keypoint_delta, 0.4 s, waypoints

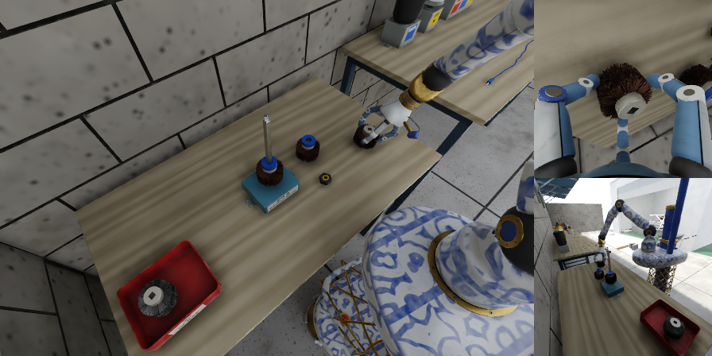R 315 623 582, -45 89 4, -89 -45 10, 75, tips 0 -45 146, 40 23 146, -40 23 146. Base. Camera 669, -4 83 56, 100 5 0

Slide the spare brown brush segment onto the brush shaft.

R500489500485493501514508498t500513498i483491497m518490496 B500500500
